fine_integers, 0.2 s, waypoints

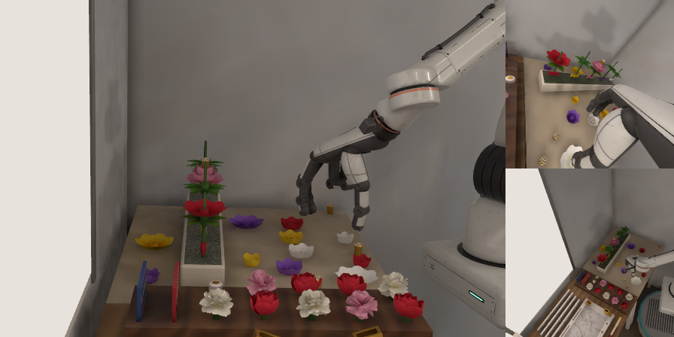R 453 -19 147, 2 0 -100, 48 -88 1, 98, tips 21 6 177, 34 126 178, 9 126 178, -14 57 94, -30 55 84. Base. Camera 1029 1158 553, -32 -92 -24, -95 31 5
45343,-1893,14690,30383,7803,226,9844,2117,648,17664,3393,12605,17798,910,12640,17794,-1362,5654,9357,-3044,5500,8429,0,0,0

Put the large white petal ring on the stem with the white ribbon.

42120,-946,11165,30987,5410,-5,9851,2126,634,17664,3391,12621,17798,908,12656,17797,-1367,5652,9363,-3019,5503,8439,-15,-5,0
